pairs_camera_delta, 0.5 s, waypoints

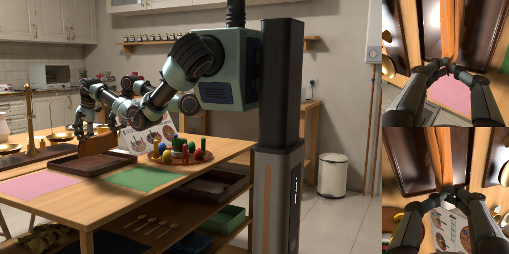R -354 10 1706, -37 88 30, -78 -47 41, 0, tips 0 -5 142, 12 6 145, -12 7 144. L -458 41 1541, -28 85 44, 78 47 -41, 0, tips 0 14 145, 12 0 147, -12 -3 146. Base. Camera 1226, 0 -98 -18

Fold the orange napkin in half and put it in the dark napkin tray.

R: position x=+0 y=+1 z=+2 rotation rx=-0.1 ry=+0.0 rz=+0.0 thumb thumb_x=+0 thumb_y=+16 thumb_z=-9 index index_x=+0 index_y=-14 index_z=-6 middle middle_x=+0 middle_y=-13 middle_z=-6 | L: position x=+0 y=+0 z=+2 rotation rx=-0.1 ry=+0.0 rz=+0.0 thumb thumb_x=+0 thumb_y=-24 thumb_z=-12 index index_x=+0 index_y=+19 index_z=-11 middle middle_x=+0 middle_y=+16 middle_z=-9
